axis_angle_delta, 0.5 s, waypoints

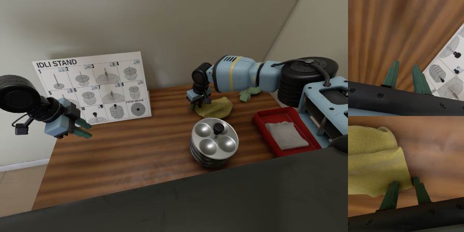R 589 -221 15, 0 0 -100, -30 95 0, 33. L 457 241 144, 5 -25 -97, 99 16 1, 30. Base. Camera 154 -14 565, 58 -12 -80, -20 -98 0

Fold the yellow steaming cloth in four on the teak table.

right position: 0.0 0.0 -0.6; rotation: 0.98 -0.20 -0.04 0.5
left position: 0.0 0.0 0.0
base: 0.0 0.1 0.0
